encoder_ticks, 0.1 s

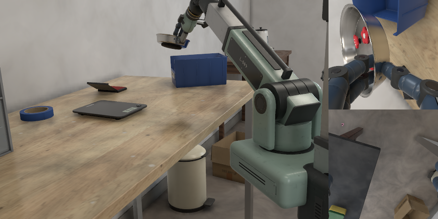R joints 25 118 4 0 -113 -90, 409 -337 931, 8 -4 -100, 42 91 0, 126, tips 0 -75 146, 12 74 147, -12 74 147. L joints 4 120 142 -8 -73 -15, 711 246 1095, 72 18 -67, -69 24 -68, 0, tips 0 6 143, 12 -8 147, -12 -8 147. Torso joints 466. Camera -823 786 1238, 92 -28 -26, -30 -95 -5
2332,3391,4,2047,763,1021,126,0,-75,146,12,74,147,-12,74,147,2092,3417,142,1961,1220,1882,0,0,6,143,12,-8,147,-12,-8,147,466

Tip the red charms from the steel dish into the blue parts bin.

2332,3391,3,2047,763,1021,126,0,-75,146,12,74,147,-12,74,147,2003,3400,160,1813,1241,1795,0,0,-20,127,12,21,129,-12,20,130,466
